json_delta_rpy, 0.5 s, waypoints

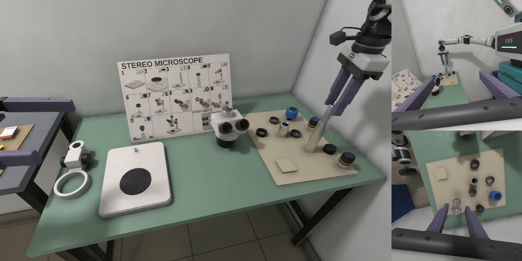R 550 -517 921, -1 0 -100, 94 -34 0, 46. L 443 188 1033, -7 -100 -7, -100 7 1, 128. Base. Camera 153 -15 1246, 74 -13 -66, -18 -98 0

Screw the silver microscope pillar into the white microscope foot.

{"right": {"position": {"x": -0.2, "y": 0.1, "z": -22.6}, "rotation": {"roll": 0.0, "pitch": -0.1, "yaw": 0.0}}, "left": {"position": {"x": -0.1, "y": 0.1, "z": 0.0}}}
